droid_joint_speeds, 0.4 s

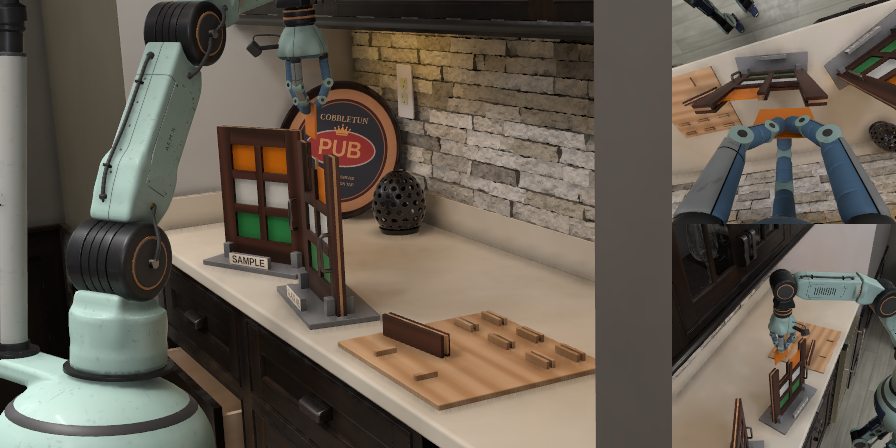R joints -10 18 55 -3 98 -11, 508 80 377, 3 -2 -100, 93 36 2, 2, tips 0 -6 147, 7 4 147, -10 6 148. Torso joints 283. Base. Camera -1045 -1320 615, 74 64 -22, 65 -76 -5

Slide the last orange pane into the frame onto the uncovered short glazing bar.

[-0.03, -0.01, 0.10, -0.03, -0.05, 0.03, 1.00, 0.000, 0.000, 0.000, 0.000, 0.000, 0.000, 0.000, 0.000, 0.000, 0.000, 0.000, 0.000, 0.000]
